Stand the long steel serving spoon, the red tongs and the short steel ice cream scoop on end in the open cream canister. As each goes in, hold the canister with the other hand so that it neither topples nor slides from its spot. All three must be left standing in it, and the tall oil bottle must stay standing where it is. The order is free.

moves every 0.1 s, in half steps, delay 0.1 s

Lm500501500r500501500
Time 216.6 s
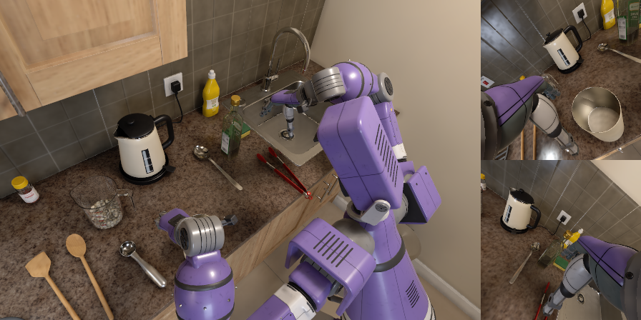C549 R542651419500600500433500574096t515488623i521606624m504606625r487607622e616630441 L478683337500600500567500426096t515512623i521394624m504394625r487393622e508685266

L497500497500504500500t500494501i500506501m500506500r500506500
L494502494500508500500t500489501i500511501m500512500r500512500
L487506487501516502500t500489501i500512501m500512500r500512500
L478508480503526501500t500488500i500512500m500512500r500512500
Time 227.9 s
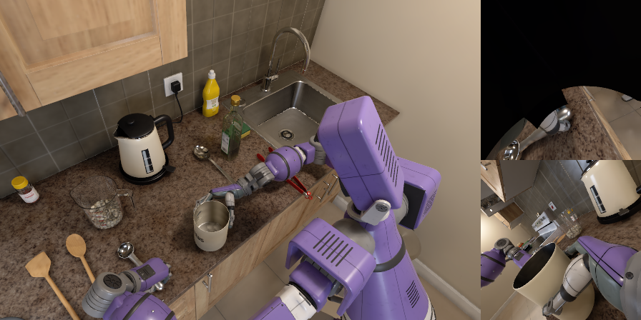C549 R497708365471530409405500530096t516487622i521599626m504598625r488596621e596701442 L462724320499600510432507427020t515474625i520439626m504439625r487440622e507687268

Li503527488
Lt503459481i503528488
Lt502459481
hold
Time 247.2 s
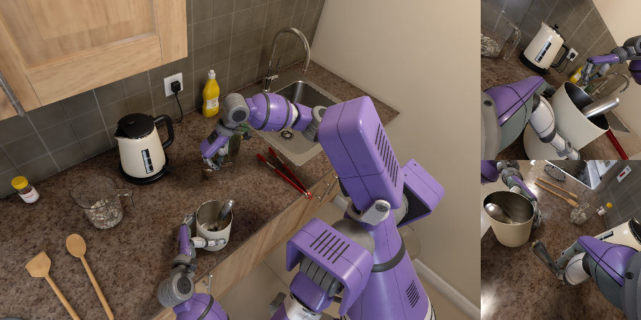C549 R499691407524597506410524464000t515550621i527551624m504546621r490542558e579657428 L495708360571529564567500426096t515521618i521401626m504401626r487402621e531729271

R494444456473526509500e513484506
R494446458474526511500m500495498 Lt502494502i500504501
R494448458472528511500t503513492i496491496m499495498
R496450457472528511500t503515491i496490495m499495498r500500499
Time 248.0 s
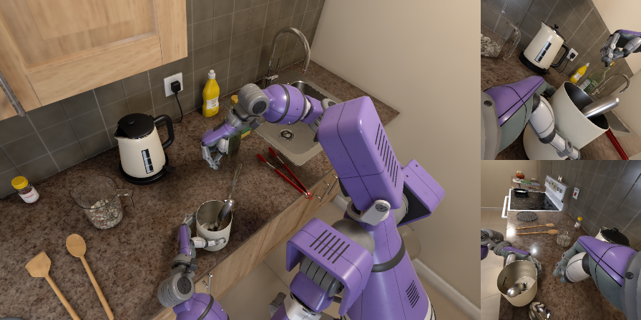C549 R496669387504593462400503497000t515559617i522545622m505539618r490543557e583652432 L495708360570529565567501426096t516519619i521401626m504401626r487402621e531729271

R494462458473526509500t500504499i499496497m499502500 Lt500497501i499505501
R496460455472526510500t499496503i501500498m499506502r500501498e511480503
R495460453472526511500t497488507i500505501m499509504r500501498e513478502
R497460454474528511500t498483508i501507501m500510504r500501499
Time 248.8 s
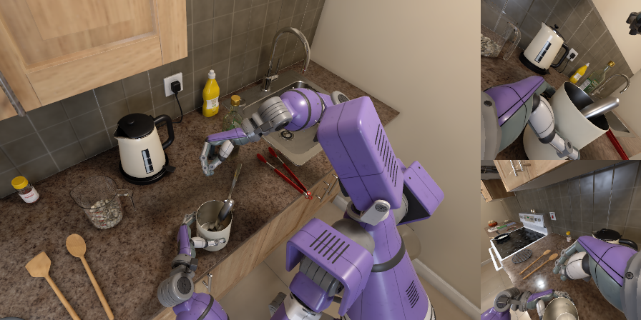C549 R493652367471571435407496537000t516558620i525550622m505545620r490543556e588644432 L495708360570529565567501426096t515519618i521401626m504401626r487402621e531729271

R496464457474526511500t496485505r500499502
R497470461478522509500
R497478473485516505500i501503502r500500501
R497486484491510503500i501503502
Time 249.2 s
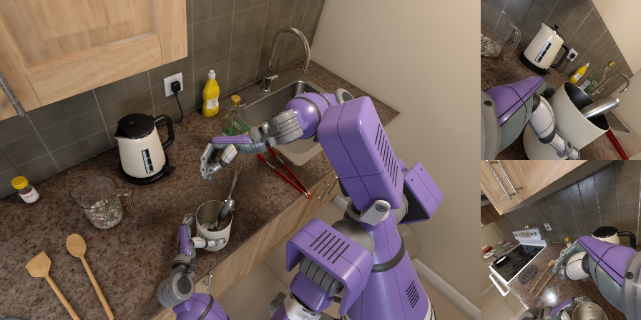C549 R492644357455556430415498553000t516558620i526549622m505545620r490541559e587639428 L495708360570529565567501426096t515519618i521401626m504401626r487402621e531729271

hold
Rt495485504i502502501
hold
hold
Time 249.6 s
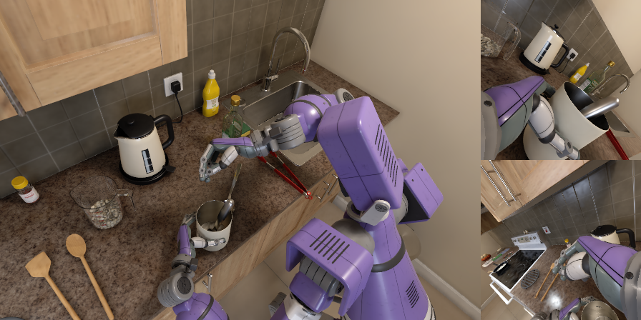C549 R492642355451552430418499557000t516557620i526550623m505545620r490542560e587638426 L495708360570529565567501426096t515519618i521401626m504401626r487402621e531729271

R504508507503498495500t495485505i502503501m499507504r500500501
R508520516506494492500t494480506i502509502m499514505r500499503
R511534532512488485500t494472506i502516502m498521505r500499505
R515550544516484480500t494472504i502517501m499522503r500499505
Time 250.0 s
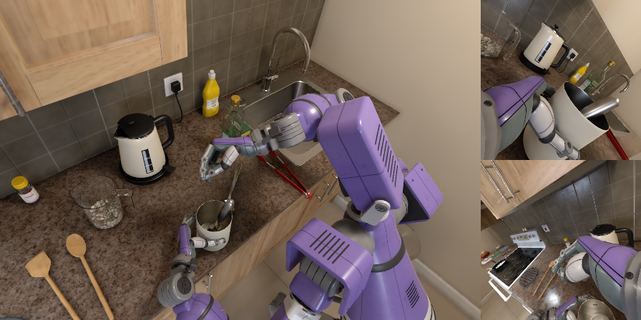C549 R493644357454555430417501555000t516552621i528552624m504547621r490541561e587639428 L495708360570529565567501426096t515519618i521401626m504401626r487402621e531729271

R517558551518484477500t498483501i500511500m500514501e512516523
R517562551519482475500t501493499i499505500m501506500
R518562555520480472500t502499499i498501500m502501500
R520566552520480472500i498500500m502499500
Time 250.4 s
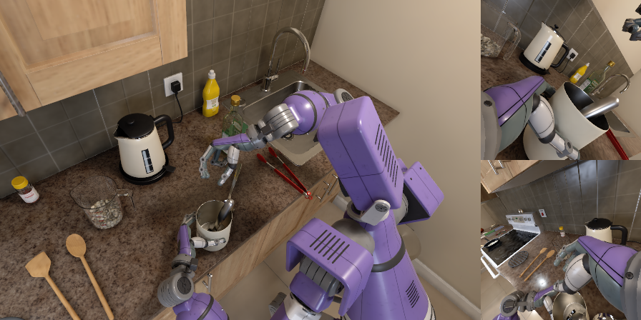C549 R497656367472570434411507546029t511525625i529569625m504569624r490540566e589643432 L495708360570529565567501426096t515519618i521401626m504401626r487402621e531729271

R520564552521482474500t502501500i497499500
R518564553521482474500 Lt499497501i500505501
R518564553521480474500
R517564551521480474500t501500500i499500500m500500501
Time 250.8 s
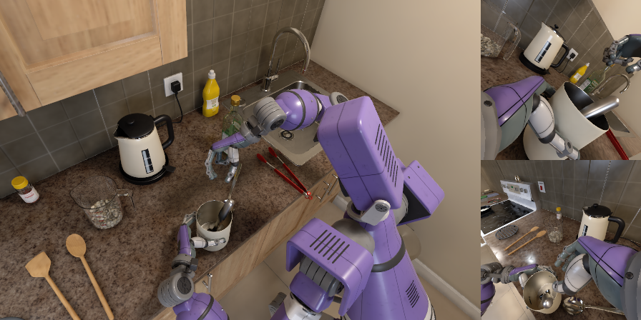C549 R501670379495582443408519535028t513526624i526568625m506568624r490540566e589649435 L495708360570529565567501426096t515519618i521401626m504401626r487402621e531729271

R519566551521482474500e491510497
R519566551521482474500
R519564551521482474500t501501500i499499500m501499500
R519566551521480474500
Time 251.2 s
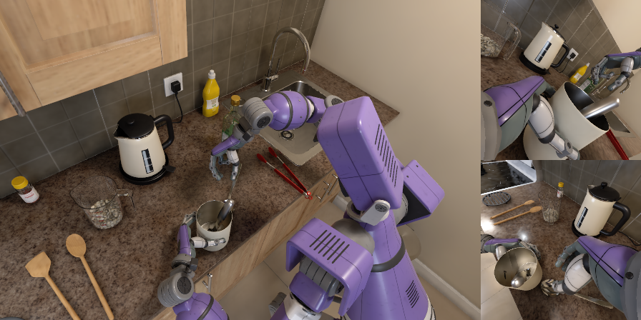C549 R506684390518589457409531526028t514526624i525568625m506568625r490540566e587652435 L495708360570529565568500426096t515519618i521401626m504401626r487402621e531729271

R519568551521480474500
R518566549521482474500
R518566549521482474500
R515558544518484477500e485510486
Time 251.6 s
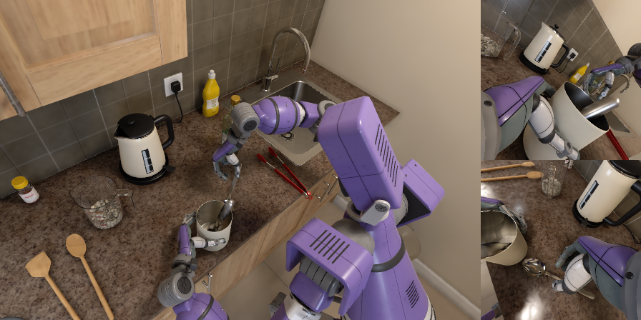C549 R511698402540588475413545519026t515526624i524567625m507568625r490540566e583656433 L495708360570529565568500426096t515519618i521401626m504401626r487402621e531729271

R511544534513488483500e488508489
R507528521511492490500
R503514509507496496500
R503506503
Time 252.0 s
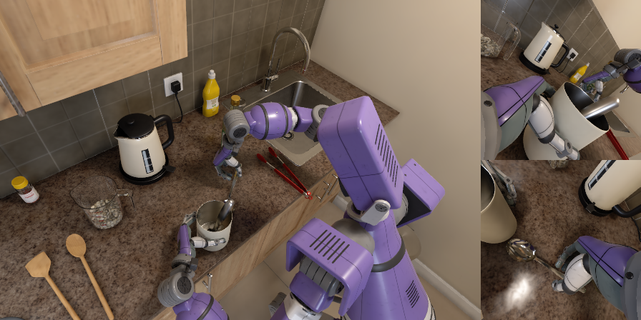C549 R514708410553584488417554517026t515527624i524567625m507567625r490540566e581659431 L495708360570530565567500426096t515519618i521401626m504401626r487402621e531729271

hold
R500500500
Lt501497501
R497510499
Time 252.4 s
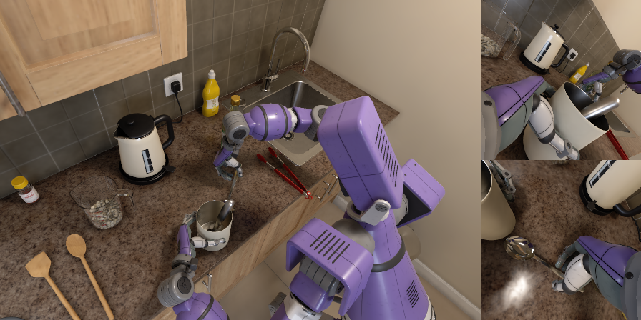C549 R514709410553584490418554517026t515527624i524567625m507567625r490540566e581659431 L495708360570529565567500426096t515519618i521401626m504401626r487402621e531729271

R498524501500502500500
R498540501
R498548501498504501500
R497546499
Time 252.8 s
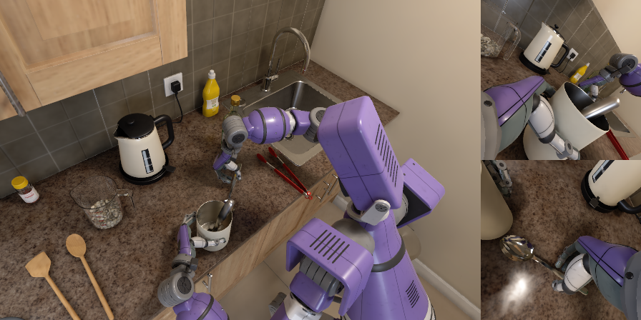C549 R513715410553584489418554517026t515527624i524567625m507567625r490540566e580661431 L495708360570529565568500426096t515520618i521402626m504401626r487402621e531729271

R500538500500502500500
R499526498
R500514500
R500506500
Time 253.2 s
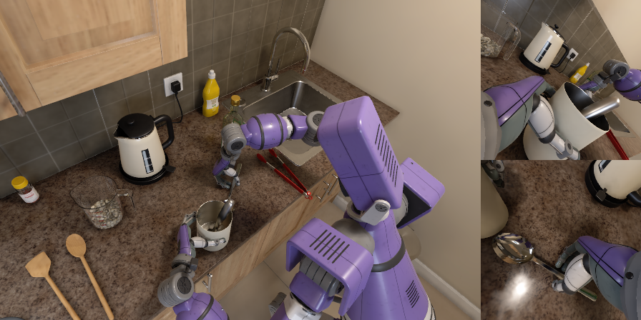C549 R513722410553584488418555518026t515527624i524567625m507567625r490540566e580666432 L495708360570529565568500426096t515520618i521402626m504401626r487402621e531729271

hold
hold
R500504500t500505500i500497500m500496500
R502504499
R502506499t500505500i500497500m500496500
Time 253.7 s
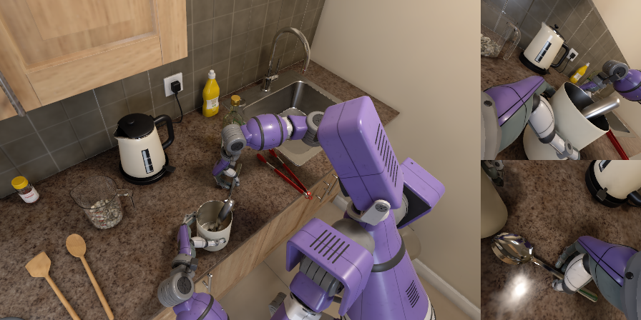C549 R513722410553584488418554518022t515529624i524565625m507565625r490540566e580667432 L495708360570529565568501426096t515520618i521402626m504401626r487402621e531729271

Rt500505500i500497501m500496501
R502504499t500504500i500497501m500496501
R502504499t500505500i500497500m500496500
R502506499t500505500i500495500m500494500
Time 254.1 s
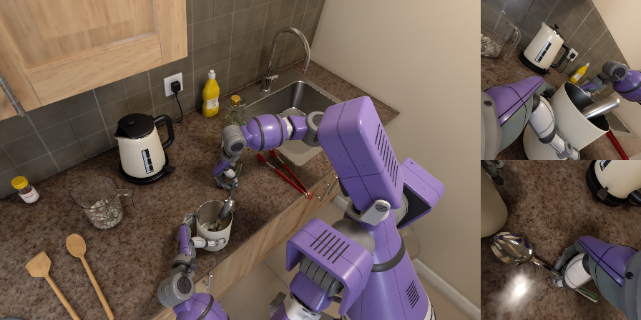C549 R513723410553584488418554518011t515534625i524560625m507559626r490540566e580667432 L495708360570529565568500426096t515520618i521402626m504401626r487402621e531729271

Rt500500499m500494500
R502504499t500500499i500496500m499500500
R502504499i500496500m500502499
Ri500496500
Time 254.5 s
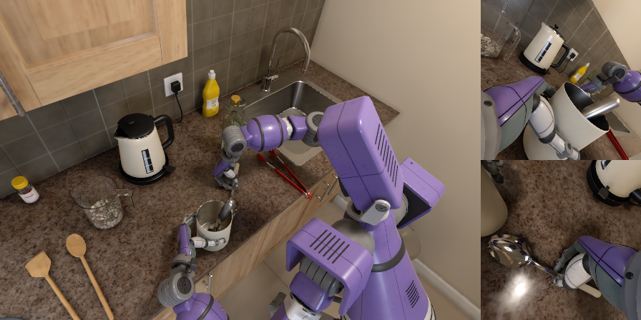C549 R514723410553584488418554518006t514534624i524555625m506555625r490540566e580667433 L495708360570529565568500426096t515520618i521402627m504401626r487402621e531729271

Ri500496500
Rt501508498i499498499m500498500
Rt503523491i498492495m499491496r500500497
Rt505536482i496485492m499485492
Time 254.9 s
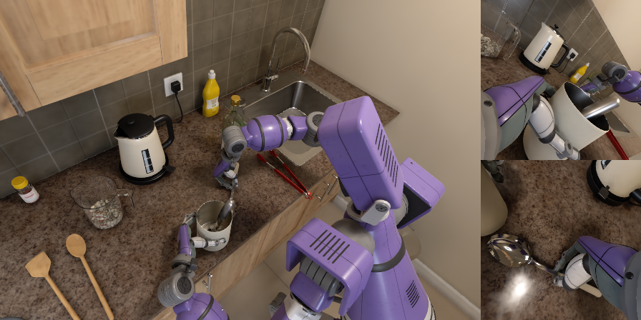C549 R514724410553584488418554518002t515536624i523551625m506555624r490540566e580667433 L495708360570529565568501426096t515520618i521402627m504401626r487402621e531729271

Rt505534481i496484491m498482489r500500497
Rt506532482r500500497
R501494502t506530484r500500497
R502486499i494482491m499482489r500500497
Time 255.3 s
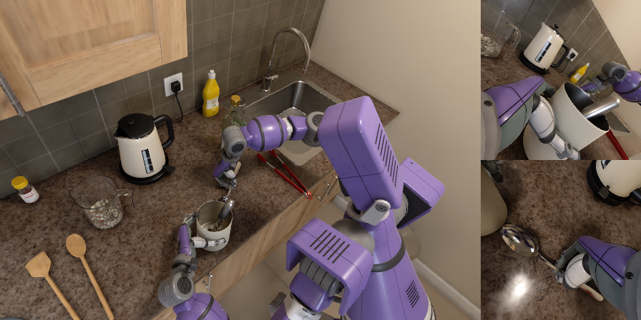C549 R514724410553584488418554518000t515547620i524549623m506550622r490540562e580667433 L495708360570529565568500426096t515520618i521402627m504401626r487402621e531729271

R504472501t505526485i495486493m498486492r500500497e504476501
R506462500i495485493
R505456503t505526484m499486492r500501497
R504458501t505526484m498485491
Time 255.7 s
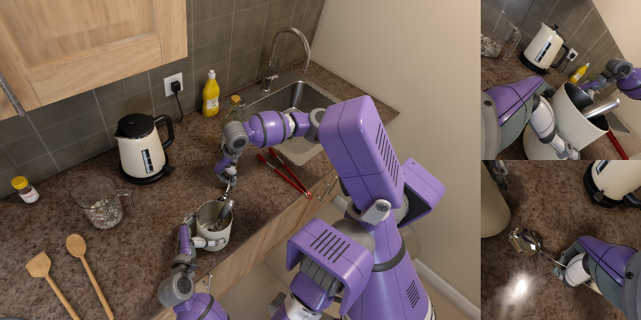C549 R515717410553584488418554518000t515548620i524549624m506550623r490540558e581664433 L495708360570529565568501426096t515520618i521402627m504401626r487402621e531729272

R504468501i495484492
R504478499r500501499
R502490499t505527484i495483491
R500496500r500502499
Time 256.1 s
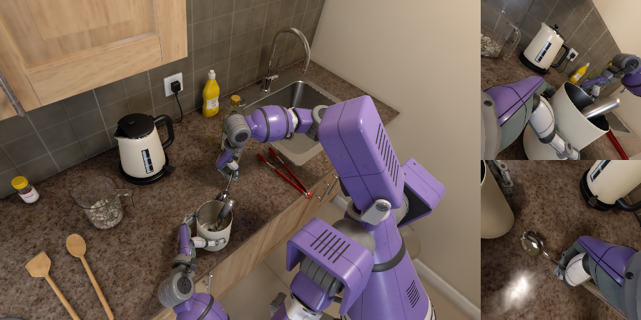C549 R516712410553584488418554519000t515548620i523549624m506550623r490542556e582660433 L495708360570529565568500426096t515520618i521402627m504401626r487402621e531729272

hold
Rm498485491
R500502500
R501506502500506500500i495482491m498484491
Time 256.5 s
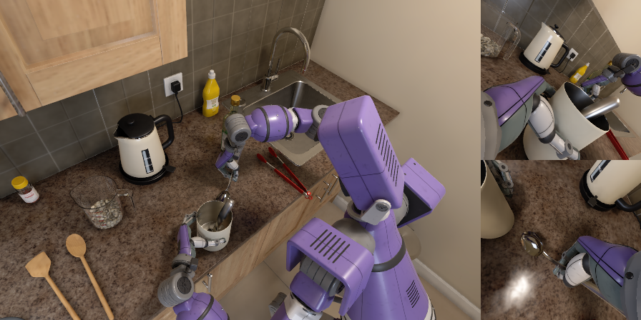C549 R516711410553584488418554518000t515548620i523549624m506550623r490544555e582660433 L495708360570529565568501426096t515520618i521402627m504401626r487402621e531729272

R502514506500512500500
R503526509498518501500t505528483
R505534509498524501500
R505536509500522500500i495482491
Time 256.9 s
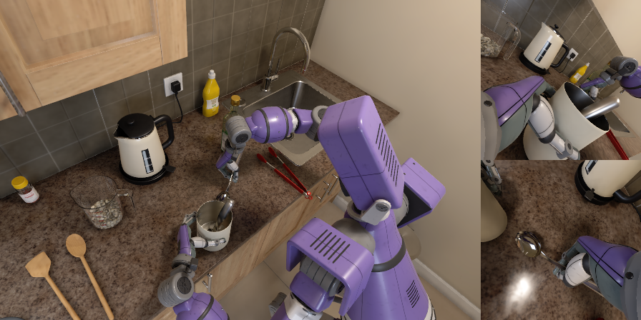C549 R516715411552584482420555526000t515548621i523549624m506549623r490544555e583662434 L495708360570529565568500426096t515520618i521402627m504401626r487402621e531729272

R502530506502514499500 Lt500496502i500503501
R501522502m498484490
R500512500500502500500t505529482
hold
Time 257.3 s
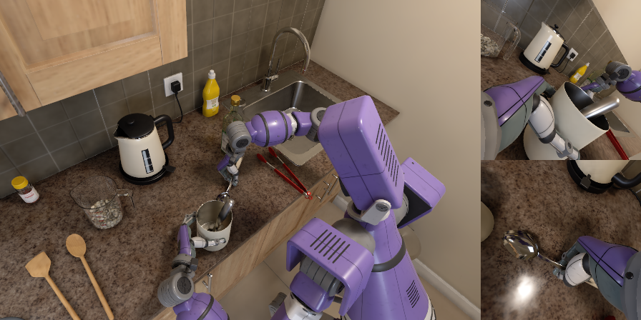C549 R516721412550584478423555533000t515548621i523549625m506549623r490544555e584665436 L495708360570529565567500426096t515519618i521402627m504401626r487402621e531729272

R501502502
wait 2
Rt504523488i496486493m499488493
Rt501508497i499495498m500496498
Rt500499500i500501500m500501500
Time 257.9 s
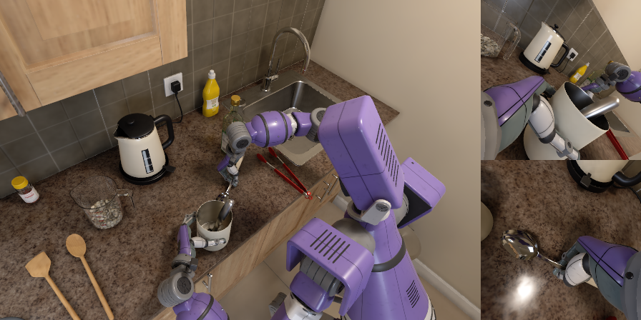C549 R516721412550584478423555534000t515548621i523549625m505549623r490544555e584665436 L495708360571529564567500426096t515520618i521402627m504401626r487402621e531728272

Rt500499500i500501500
Rt500498499i499501499m500501499
Rt500498499i499501499m500501499
Rt500493501i500506500m500506500r500499502 Lt501495502
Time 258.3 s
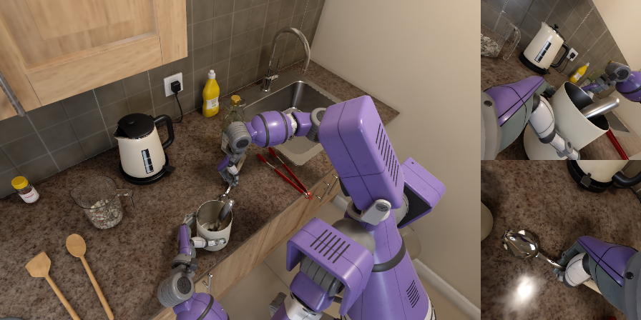C549 R516721412550584478423555534000t515546621i524552625m506552624r490544555e584665436 L495708360571529564567500426096t515521618i521402627m504401626r487402621e531728272

Rt500485503i500515500m500512501r500499505
Rt500479503i500520499m500516501r500499505
Rt500484502i500516500m500514501r500499505
Rt500490501i500507500r500499505
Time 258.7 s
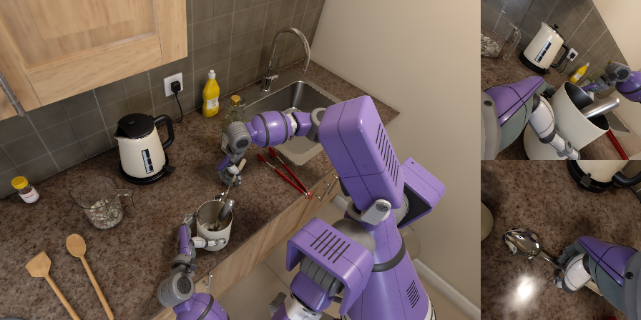C549 R516721412550584478423555534023t515529623i524568624m506565625r490542560e584665436 L495708360571529564567500426096t515520618i521402627m504401626r487402621e531729272

Ri500501501m501505501r500499504
Rr500499504
Ri500500501r500499502
Rt500499500
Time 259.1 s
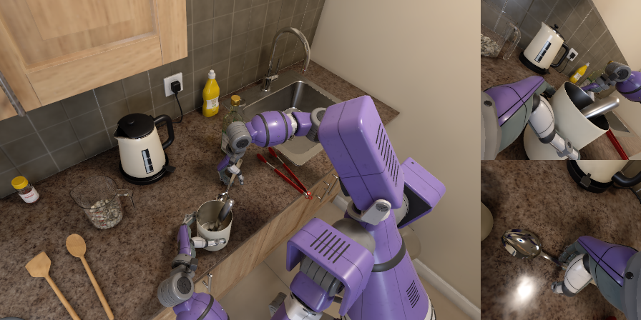C549 R516721412550584478423555534034t515523624i524571625m507572625r490541565e584665436 L495708360571529564567500426096t515520618i521402627m504401626r487402621e531729272

Rm500501500
hold
hold
R504502499507500515500e520486516 Le499500498
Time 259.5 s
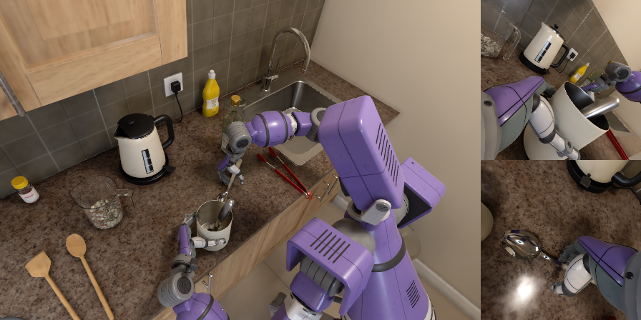C549 R516721412550584478423555534034t515522624i523571626m507572625r490540566e584665436 L495708360571529564567500426096t515520618i521402627m504401626r487402621e531729272

R508502497513500527500
R511502496515500533500m499501500 Li499503501
R509504497516500535500m500499500
R507504496516500535500i501501500m500499500
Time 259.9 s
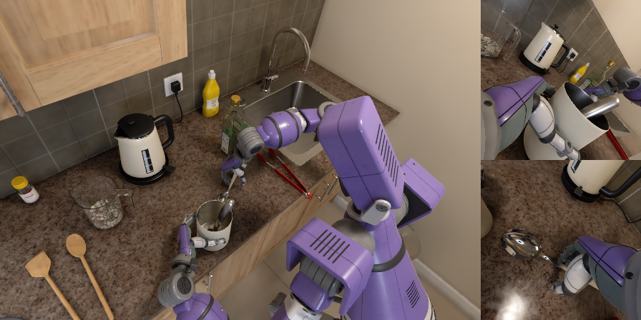C549 R517722412533593486415536538035t515522624i524571626m506573625r490540566e590662441 L495708360570529565567500426096t515520618i521401626m504401626r487402621e531729271

R507506496516500535500
R504506499515500531500m500499500
R500504500511500528500e521498512
R496504501509500522500i499500500
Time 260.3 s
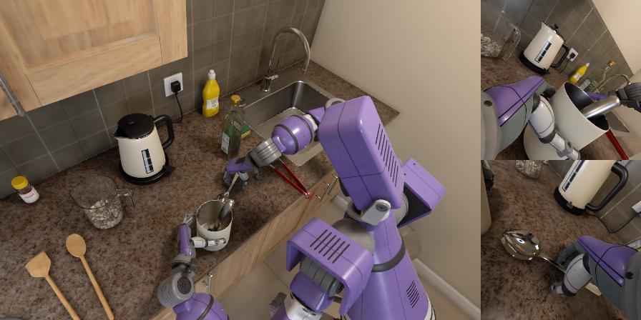C549 R517723412509600496409510540035t515522624i524572626m506572625r490540566e597662446 L495708360570529565567500426096t515521618i521402626m504401626r487402621e531729271

R494500502506500513500
R492500503502500506500
hold
hold
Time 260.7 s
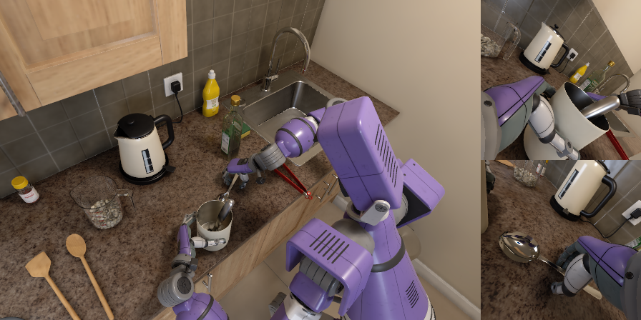C549 R516724412500600499408500540035t515522624i523572626m506571625r490540566e599662447 L495708360570529565567500426096t515521618i521402627m504401626r487402621e531729271

R499500503
hold
R500500500
R500500500499500498500t500502500i500497500m500497500
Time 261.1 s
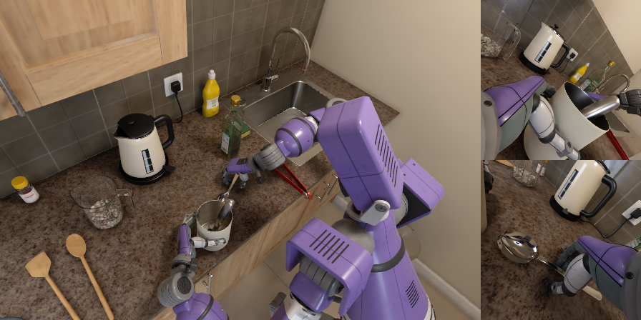C549 R516724412500600499408500540035t515522624i523572626m506571625r490540566e599662447 L495708360570529565567500426096t515521618i521402626m504401626r487402621e531729271

R495498504496500489500t500503500i500498500m500498500
R492496507491498478500t501515497i499492498m500493498r500500498
R490496508488496470500t500503500i500497500m500498500r500500501
R491496509487496466500t501507499i500495499m500495499r500500499
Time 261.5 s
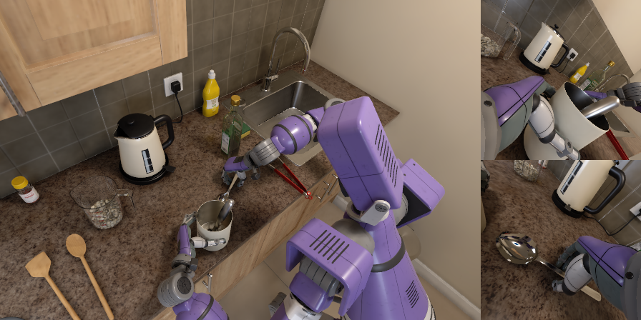C549 R515723413511599495409512539022t515530623i523566625m506567624r490540565e597662446 L495708360570529565567500426096t515521618i521402626m504401626r487402621e531729271

R492496509485496467500t500495502i501502501m500502501r500500501
R494498506485496467500t500496501
R494500506487496468500m500502501
R494500506488498470500e460504469
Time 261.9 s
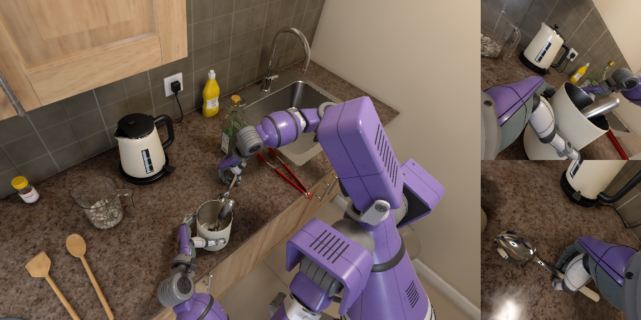C549 R514722414535593486414538534025t515527624i524567625m506567625r490540566e590663441 L495708360570529565567500426096t515521618i521402626m504401626r487402621e531729271

R496500506489498474500
R497502503491498480500
Lt500494502i500503501
hold
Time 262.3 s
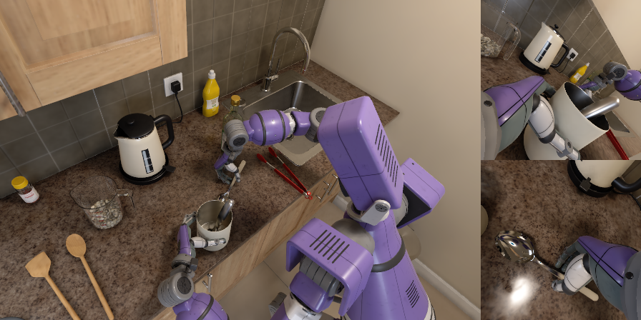C549 R514722415551584480421554529026t515526624i524567625m506567625r490540566e583664435 L495708360570529565567500426096t515521618i521402627m504401626r487402621e531729271

R501502502500500500500m500501500
hold
hold
R500504500t500503500i500498500m500498500 Lt499498501i500505501
Rt500505500i500496500m500495500
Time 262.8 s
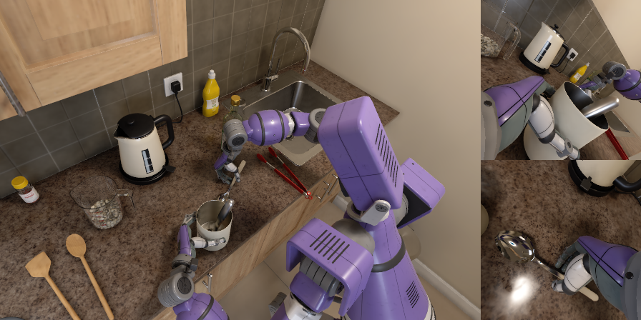C549 R514722415551584480421554529025t515526624i524566625m506566625r490540566e582665434 L495708360571529565567500426096t515518619i521401626m504401626r487402621e531729271

R501506502i500496500
R502506499t500504500i500496500m500495500 Lt500496501i500503501
R502504499t500504500i500496500m500496500
R502504499t500504500i500497500
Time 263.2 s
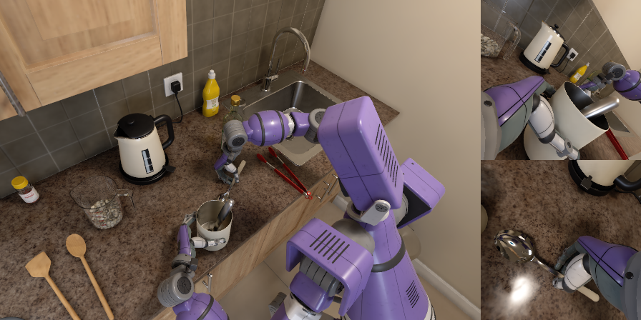C549 R514723415551584480421554529014t515531624i524561625m506560625r490540566e582665434 L495708360571529564567500426096t515518619i521401626m504401626r487402621e531729271

Rt499500500i500501500m500500501 Lt499498501i500505501
R500504500t500507498i499497499m500497499r500500499
Rt501513495i499494498m500494497r500500497
Rt502517494i499491497m499492496
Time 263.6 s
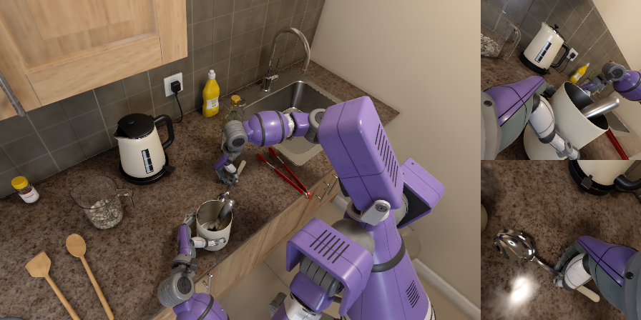C549 R514723415551584480421554529007t515536624i523558625m506556625r490540565e582665434 L495708360570529565567500426096t515518619i521402627m504401626r487402621e531729271

Rt502513495i499494498r500500497 Lt500497501i500503501
Rt501511496r500500497
Rt501509497i499497499 L500500500500500500500
R500498500t501508497r500500497 Li500505501
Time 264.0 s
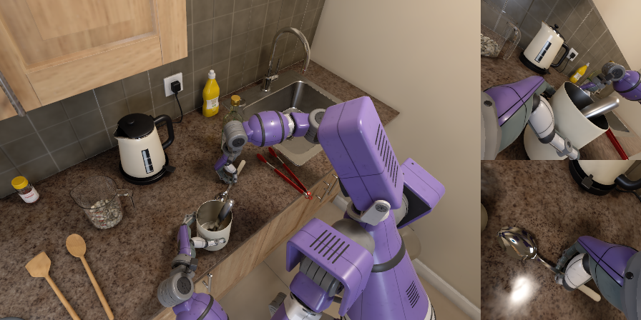C549 R514723415551584480421554529000t515540622i523554623m506556624r490541561e582665434 L495708360571529564567500426096t515519619i521401626m504401626r487402621e531729271

R501496502t502507498r500500497
R501494502i500498499m500494498
R500494500t501506498m500496498r500501498
R499494498i500498500m500497499r500501498
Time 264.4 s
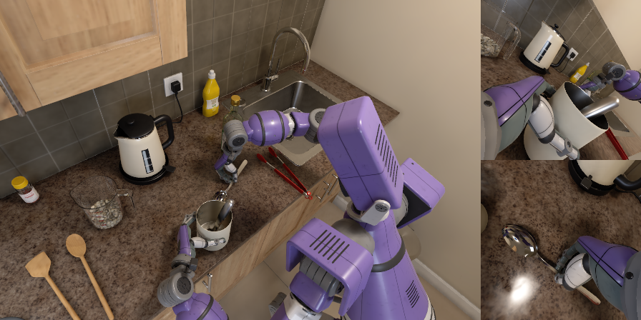C549 R514722415551584480421554529000t515540622i523554623m506554624r490541558e582665434 L495708360571529564567500426096t515518619i521402626m504401626r487402621e531729271

Rt500504499i500498500
Rr500501499
Rt500503499
Rt500504499m500497499
R501498502t501512496i499495498m500494498r500500501
R501496502t502519492i498491496m500491495
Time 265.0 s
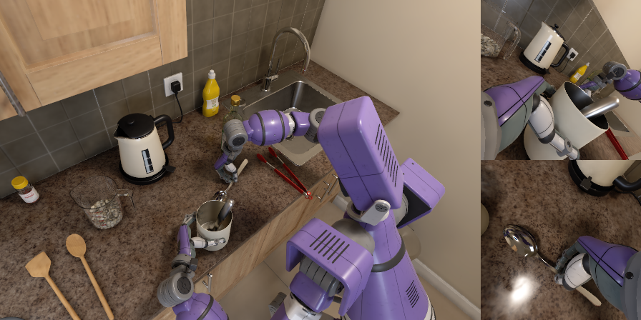C549 R514722415551584480421554529000t515539623i523554624m506554624r490542556e582665434 L495708360571529564567500426096t515518619i521402626m504401626r487402621e531729271

R500494500r499501500
R500494500t502518492i498490496m499490495
R500490500 Lt500498501
R500486500r500500499
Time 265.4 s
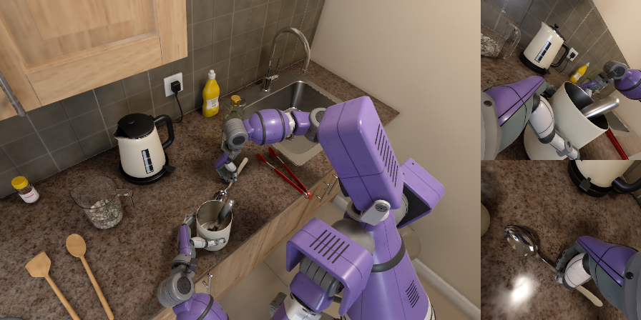C549 R514721415551584480421554529000t515541622i522554624m506554624r489543556e582664434 L495708360571529564567500426096t515518619i521402626m504401626r487402621e531729271

R500482500
R500478500
R500474500
R500474500
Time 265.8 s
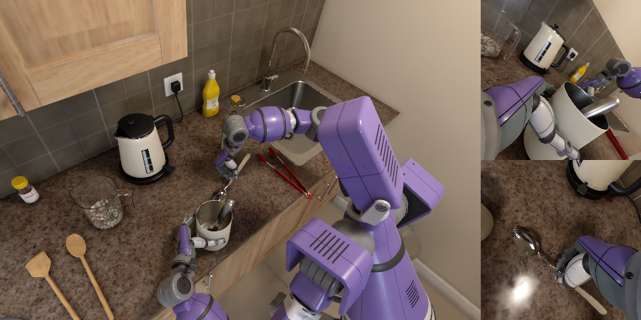C549 R514717415551584480421554529000t516541623i522554624m506552623r489543556e582663434 L495708360571529564567500426096t515519619i521402626m504401626r487402621e531729271

R500478500t501518493i498488495m500493497
R498482501
R500488500
hold
